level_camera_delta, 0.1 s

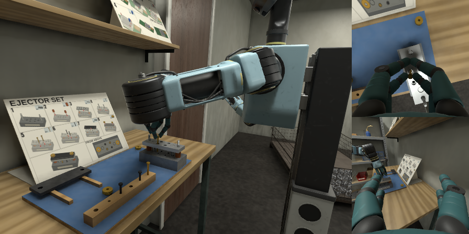R 109 69 1185, -82 7 -56, -56 -2 83, 112, tips 19 -66 131, 19 66 131, -19 66 131, -19 -66 131. L -72 229 778, -21 96 20, 69 0 73, 0, tips 19 6 130, 19 -7 130, -19 -12 131, -19 12 131. Base. Camera 1226, 1 20 98, 100 -4 0

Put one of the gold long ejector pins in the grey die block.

R500500500500500500500 L500515500500500500500t500498499i500503499m500506498r500494498 B500500500
